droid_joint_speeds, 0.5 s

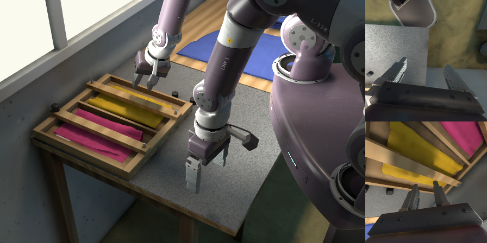R joints 35 37 39 88 19 -9 31, 431 -467 93, 32 -29 -90, 95 13 29, 37. L joints -43 21 38 105 0 16 0, 296 -29 143, 0 0 -100, 68 74 0, 94. Torso joints 772. Base. Camera 435 644 849, -9 -77 -63, -99 10 2

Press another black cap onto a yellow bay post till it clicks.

[-0.10, 0.38, -0.72, 0.51, 1.39, -0.28, -0.95, 0.61, 0.00, 0.00, 0.00, 0.00, 0.00, 0.00, 0.00, 0.00, 0.000, 0.000, 0.000, 0.000]
